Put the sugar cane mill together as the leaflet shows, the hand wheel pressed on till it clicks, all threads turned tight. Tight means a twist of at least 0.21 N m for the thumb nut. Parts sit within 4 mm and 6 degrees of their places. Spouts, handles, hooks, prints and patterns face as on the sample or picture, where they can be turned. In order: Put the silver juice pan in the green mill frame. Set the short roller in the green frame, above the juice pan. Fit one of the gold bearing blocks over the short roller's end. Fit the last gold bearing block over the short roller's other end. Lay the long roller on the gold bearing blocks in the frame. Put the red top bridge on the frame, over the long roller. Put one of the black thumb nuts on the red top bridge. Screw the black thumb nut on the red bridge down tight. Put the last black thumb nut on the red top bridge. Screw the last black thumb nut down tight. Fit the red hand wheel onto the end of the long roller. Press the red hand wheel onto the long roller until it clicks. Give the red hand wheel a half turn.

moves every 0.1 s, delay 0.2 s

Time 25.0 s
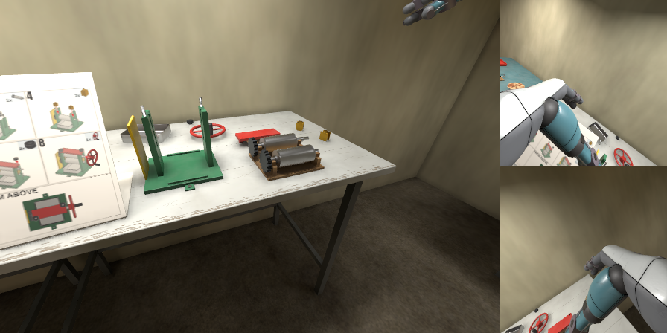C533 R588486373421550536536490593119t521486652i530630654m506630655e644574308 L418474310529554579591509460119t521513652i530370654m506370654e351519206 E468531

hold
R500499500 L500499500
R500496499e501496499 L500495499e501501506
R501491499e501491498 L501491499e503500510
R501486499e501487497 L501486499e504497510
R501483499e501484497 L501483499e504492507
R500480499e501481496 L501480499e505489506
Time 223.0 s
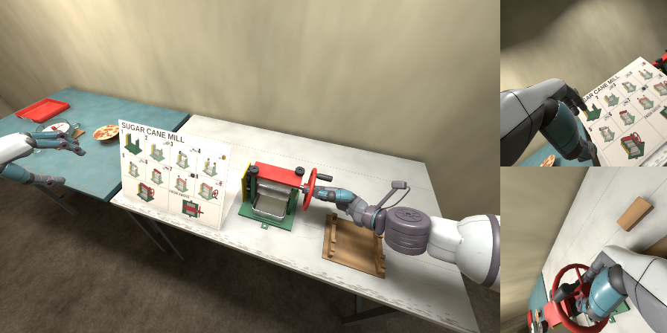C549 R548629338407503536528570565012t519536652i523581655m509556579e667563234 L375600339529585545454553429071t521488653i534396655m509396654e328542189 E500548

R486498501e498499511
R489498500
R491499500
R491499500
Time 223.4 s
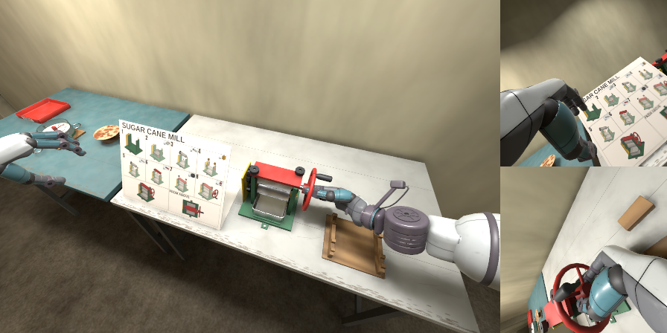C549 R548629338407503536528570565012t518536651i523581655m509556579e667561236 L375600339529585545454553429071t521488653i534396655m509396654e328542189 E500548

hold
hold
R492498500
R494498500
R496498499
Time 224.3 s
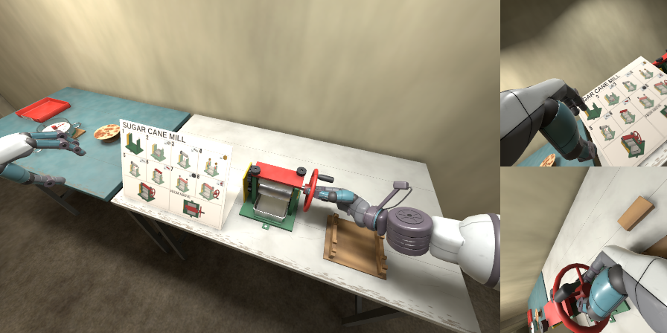C550 R549629337407503536528570565012t517536652i523581655m509556579e668560234 L375600339529585545454553429071t521488653i534396655m509396654e329542189 E500548

R501498498
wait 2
Rt504518495i504478493
R500498499t499500500i500499500
R499498499t500499500i500501500
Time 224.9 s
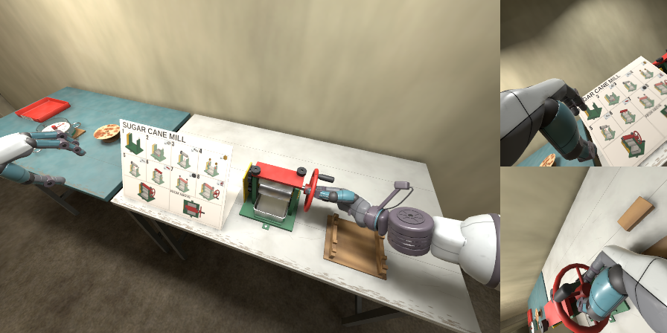C550 R549629337407503536527570565012t518536652i523581655m509556579e669560234 L375600339529585545454553429071t521488653i534396655m509396654e329542189 E500548

hold
R498500499500500500500t501499500i500498499
R498501500t500498500i500498499
Rt501495500i500502499m500500501
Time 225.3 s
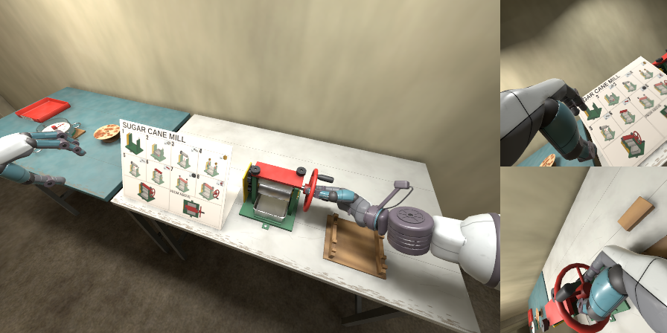C549 R549628338407503536527571566015t517535652i522586656m509556579e668560234 L375600339529585545454553429071t521488653i534396655m509396654e329542189 E500548

R501500499t502491501i499506499m500499506
R505500498t503491501i499509499m500500507
R511500496t503493501i499506500m500500507
R519500494i500502500m500500507
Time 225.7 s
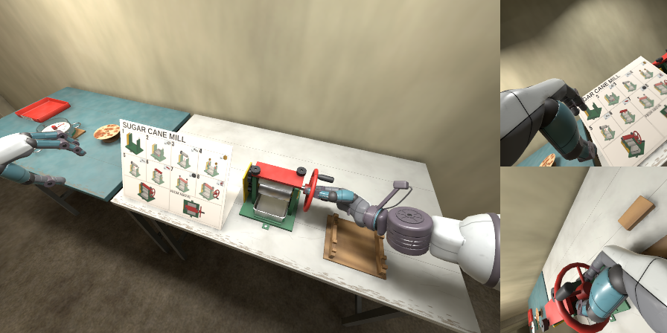C550 R549628338407503536527570566021t518530652i522588655m509555581e669560234 L375600339529585545454553429071t521488653i534396655m509396654e329542189 E500548

R524499493501500499500m500499506
R522497497504499496500i500499500m500499505
R514494503507499494500i500499500
R508491509510498491500
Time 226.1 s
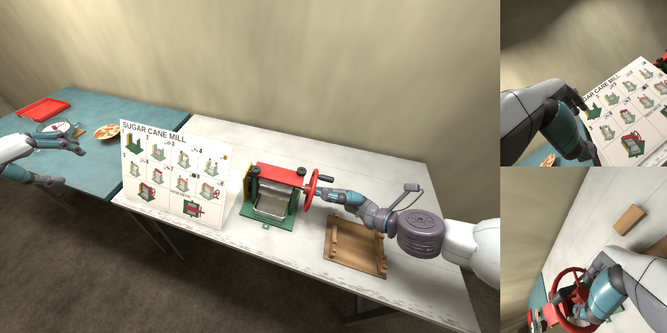C550 R555628335407504536528570566030t521524653i522593654m509555590e670557229 L375600339529585545454553429071t521488653i534396655m509396654e329542189 E500548

R505490512512498488500
R505487514514498486500
R505486515514498486500
R505486515515497486500
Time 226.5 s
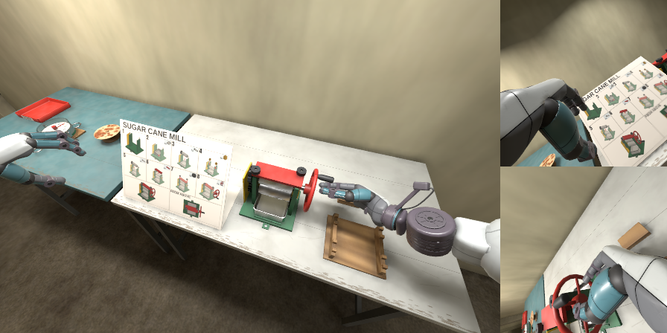C550 R560625338407512534535555576029t521524653i522593654m509554593e670554227 L375600339529585545454553429071t521488653i534396655m509396654e329542189 E500548

R505487515515497486500
R505487515515498486500
R505486516515498486500
R504486514514498486500t504500501
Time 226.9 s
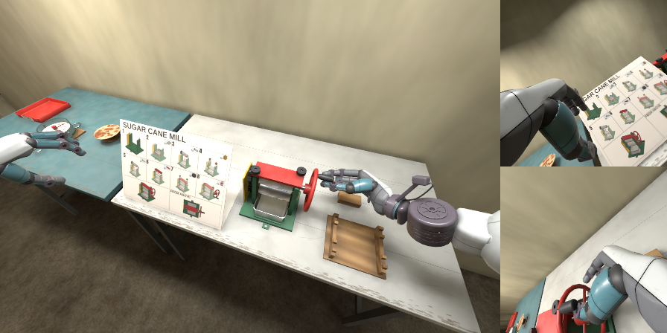C549 R562621344409523534540534585029t520524653i522593654m509554593e670554228 L375600339529585545454553429071t521488653i534396655m509396654e329542189 E500548

R504487512513498488500t507501501
R502487505509498491500t509502501
R500487498506499493500t512505501
R496486487503500496500t515508500
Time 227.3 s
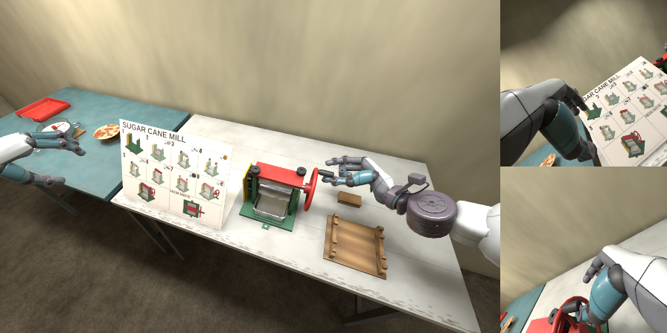C550 R564617349414534537541505591034t513519653i522593654m509554593e670554229 L375600339529585545454553429071t521488653i534396655m509396654e329542189 E500548

R494487478t518509500
R491490471t520510500
R490494468t523509500
R490500467t525505500
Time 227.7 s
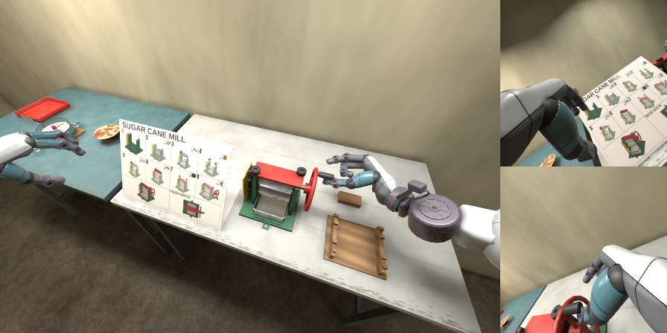C550 R562614345416537539541497591033t510520652i522593654m509554593e670552226 L375600338529585545454553429071t521488653i534396655m509396654e329542188 E500548

R490506469t525502500
R492521474t501498500
R492526480t490495501i500497500
R495529486t487495501
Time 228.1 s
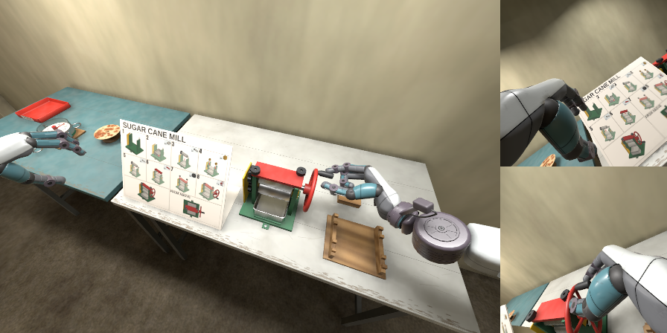C549 R558616333415537539541498591024t535529652i522594654m509554593e671551224 L375600339529585545454553429071t521488653i534396655m509396654e329543190 E500548

R497530491
R499532497
R500531503
R503529509e496515515
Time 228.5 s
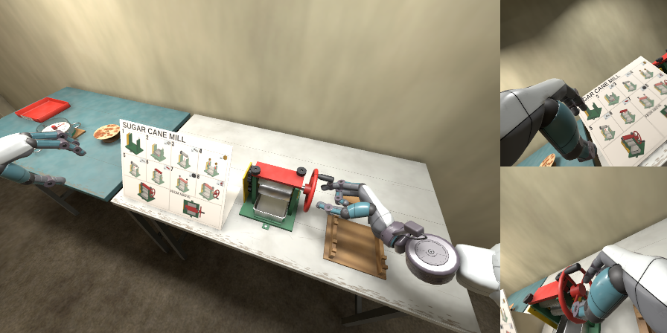C550 R556626327415537538541499591028t523524653i522592655m509554593e671554224 L375600339529585545454553429071t521488653i534396655m509396654e329542189 E500548

R505528514
R507523520500500500500
R507520521
R506513518
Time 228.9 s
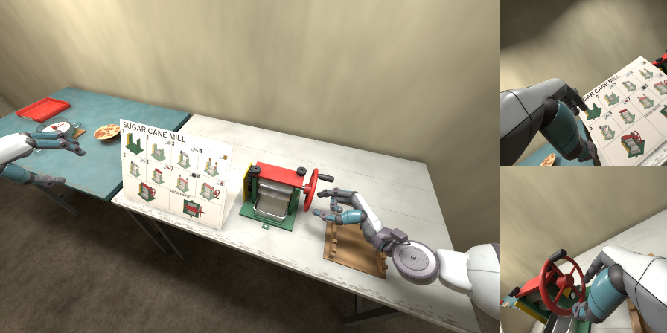C549 R558639331415537538541500591029t522524653i522592655m509554593e669562231 L375600339529585545454553429071t521488653i534396655m509396654e329542189 E500548

R505508513
R503503507
hold
hold
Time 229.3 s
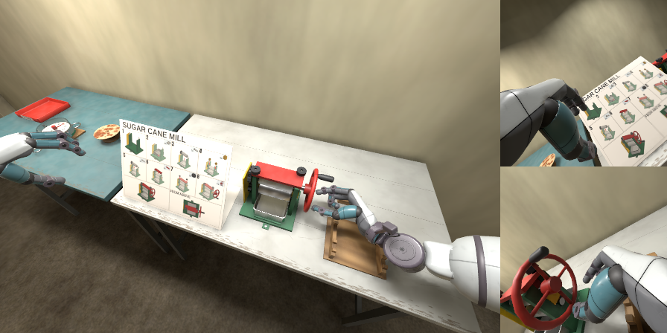C550 R560644338415536538540500591029t522524653i522592655m509554593e668565234 L375600339529585545454553429071t521488653i534396655m509396654e329542189 E500548

hold
R500500502
R501500504
R502501506
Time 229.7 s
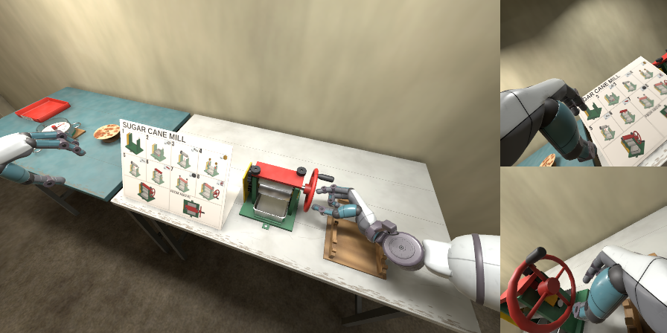C549 R560644338415537538541500591029t522524653i522592655m509554593e668565234 L375600339529585545454553429071t521488653i534396655m509396654e329542189 E500548

R502501505
hold
R501500501
hold
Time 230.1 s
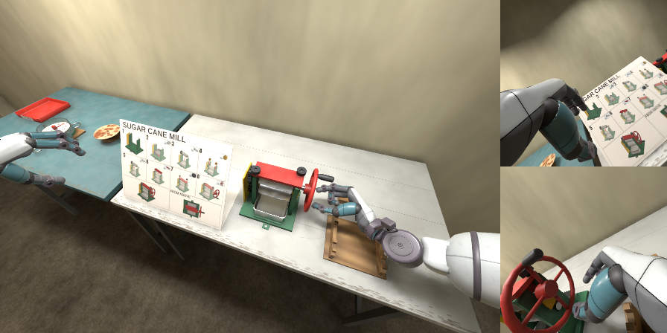C549 R561644340415537538541500591029t522524653i522592655m509554593e667566235 L375600339529585545454553429071t521488653i534396655m509396654e329542189 E500548

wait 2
R500500502
R501500504
R502500506
R502500505
R501500503
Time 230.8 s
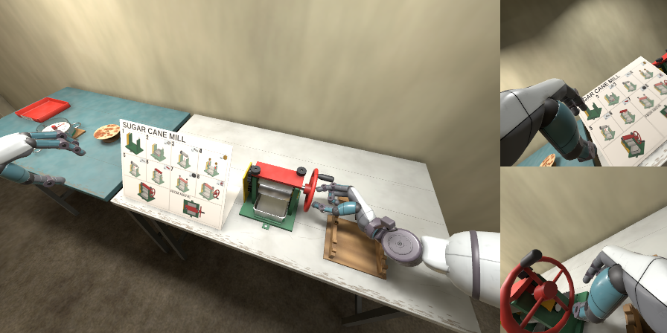C549 R561644341415537538541500591029t522524653i522592655m509554593e667566235 L375600339529585545454553429071t521488653i534396655m509396654e329542189 E500548

hold
hold
hold
R501497502
R502492504
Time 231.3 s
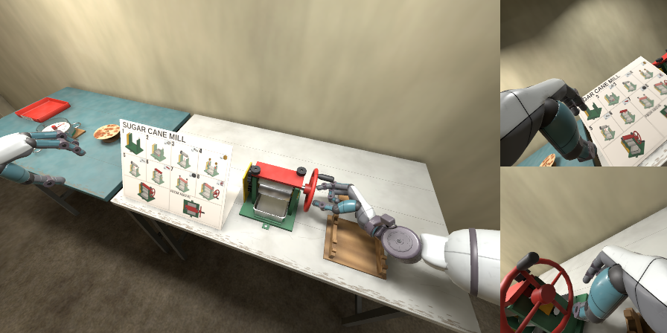C549 R561644342415537538541500591029t522524653i522592655m509554593e667566236 L375600339529585545454553429071t521488653i534396655m509396654e329542189 E500548

R503484507
R504478509
R506470513
R507466515
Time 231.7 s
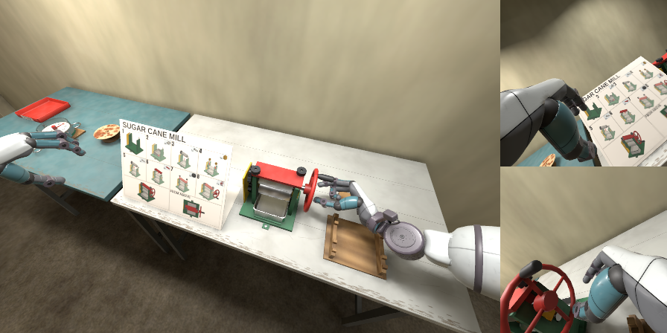C549 R562640344415537538541500591029t522524653i522592655m509554593e668565235 L375600339529585545454553429071t521488653i534396655m509396654e329542189 E500548

R508463516
R506464513
R504466507
R502471501
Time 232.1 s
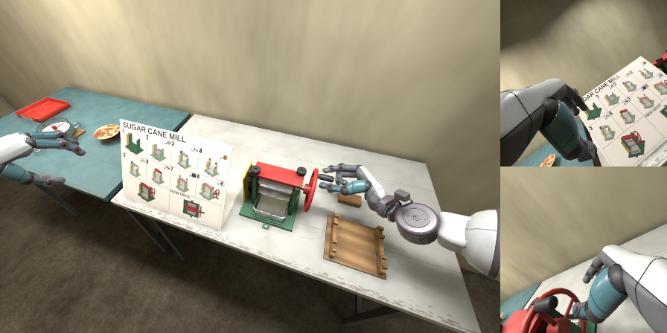C549 R565627350415537538541500591029t522524653i522592655m509554593e669559233 L375600339529585545454553429071t521488653i534396655m509396654e329542189 E500548

R500479498
R500487498
R499495499
hold
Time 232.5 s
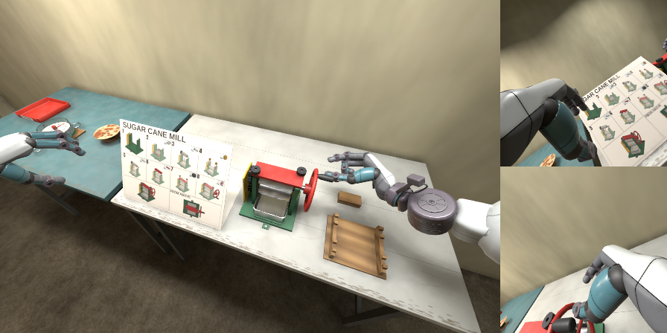C549 R566616351415537538541500591029t522524653i522592655m509554593e670554229 L375600339529585545454553429071t521488653i534396655m509396654e329542189 E500548

hold
R500500500
hold
R499499497
R498498494
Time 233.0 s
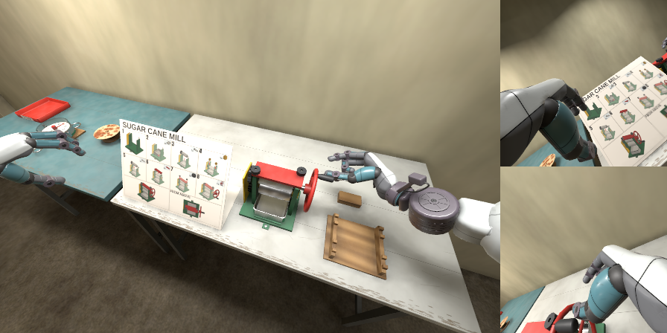C549 R566615350415536538541500591029t522524653i522592655m509554593e670553229 L375600339529585545454553429071t521488653i534396655m509396654e329542189 E500548

R496497489
R494496483
R491496477t500499500
R490497475
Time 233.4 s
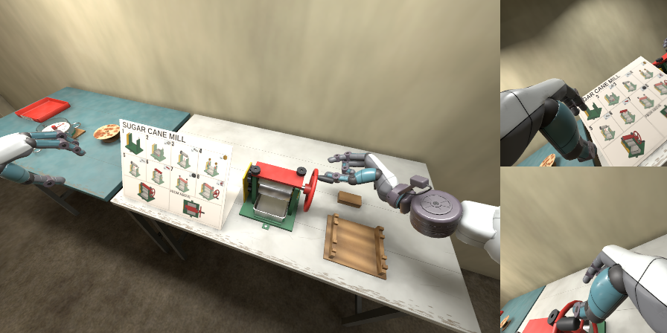C550 R564614346415536538541500591028t521525653i522592655m509554593e671552227 L375600339529585545454553429071t521488653i534396655m509396654e329542189 E500548

R491501476t500498500
R492505477
R493510478
R492513480
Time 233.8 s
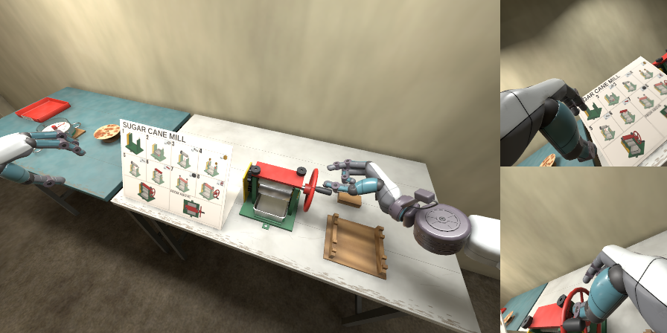C549 R561615337415537538541499591028t521524653i522592655m509554593e671550223 L375600339529585545454553429071t521488653i534396655m509396654e329542189 E500548

R493516482
R494518485
R495521488t500500501
R497524492
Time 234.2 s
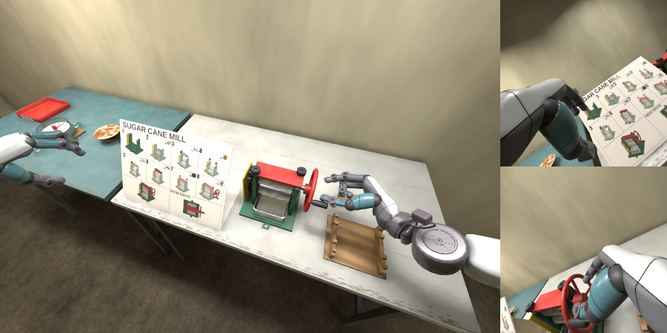C549 R558621329415537538541499591029t522523653i522592655m509554593e671551223 L375600339529585545454553429071t521488653i534396655m509396654e329542189 E500548

R498525495
R499525499t499499500
R500525502e497512512
R502525506t499500499e497511513
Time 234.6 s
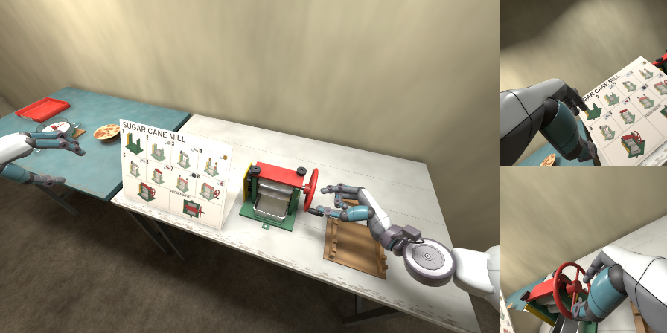C549 R557630327415536538541500591029t522524654i522592655m509554593e670556226 L375600339529585545454553429071t521488653i534396655m509396654e329542189 E500548

R503522510
R505522513
R505519516
R507516518
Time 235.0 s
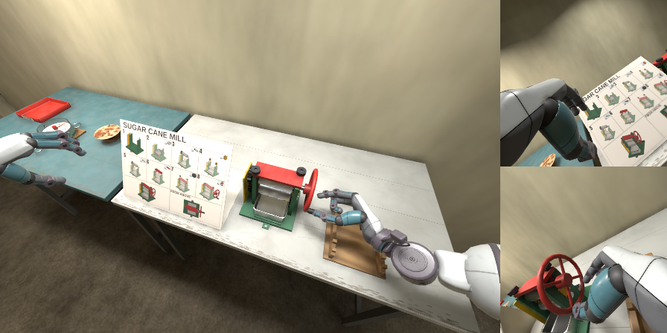C549 R558639330415536538540500591029t521524653i522592655m509554593e669560230 L375600339529585545454553429071t521488653i534396655m509396654e329543189 E500548

R506512517
R505509514t500501500
R503505509
R501502504
